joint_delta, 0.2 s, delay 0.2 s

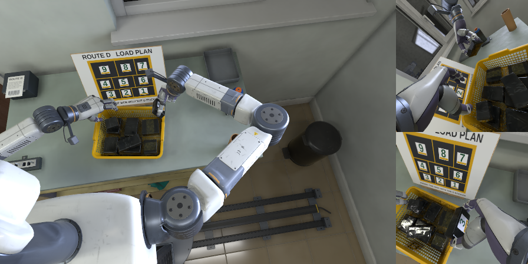R joints 76 56 -89 104 85 -59 66, 506 -171 180, -41 47 -78, 87 -6 -50, 80, tips 15 1 124, 24 96 125, 6 96 125, -10 42 56, -22 42 51. L joints 52 46 -71 114 57 -37 1, 508 42 178, 23 -22 -95, -42 86 -30, 63, tips 15 -8 124, 23 -85 125, 6 -86 125, -10 -40 66, -21 -39 60. Torso joints 818. Base. Camera 46 -255 1052, 35 -6 -93, -15 -99 1

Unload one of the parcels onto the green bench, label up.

R508490444554284448582485t503528498i499485502m499486499r500500500l500500500 L540464432464468427407499t500500500i500499500m500500500r500500500l500500500 B500500500
